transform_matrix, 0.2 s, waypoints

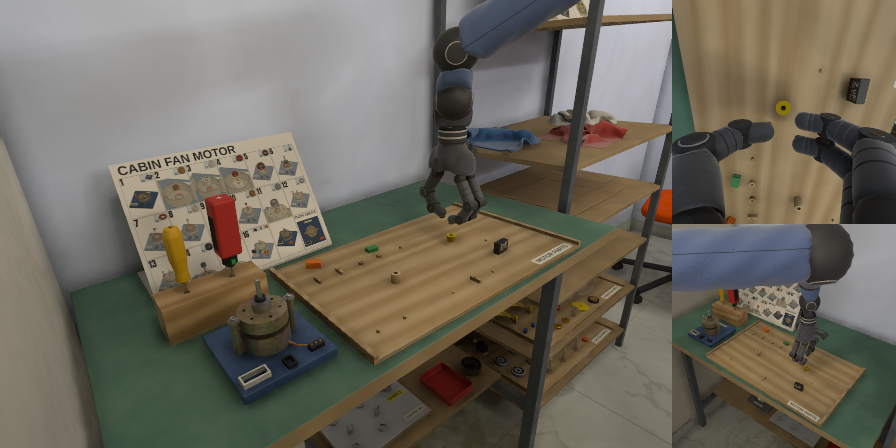R 783 -424 71, -1 1 -100, -100 -3 1, 22, tips 0 -23 159, 15 21 161, -15 21 160. Base. Camera 193 267 445, 78 -50 -39, -56 -82 -7
matrix: 0.030 -1.000 -0.009 0.783 -1.000 -0.030 0.006 -0.424 -0.006 0.009 -1.000 0.071; gripper: 0.022; thumb: 0.000 -0.023 0.159; index: 0.015 0.021 0.161; middle: -0.015 0.021 0.160
base: 0.000 0.000 0.000

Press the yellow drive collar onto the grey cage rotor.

matrix: 0.029 -1.000 -0.004 0.785 -1.000 -0.029 0.002 -0.427 -0.002 0.004 -1.000 0.066; thumb: 0.000 -0.022 0.159; index: 0.015 0.021 0.160; middle: -0.015 0.020 0.160
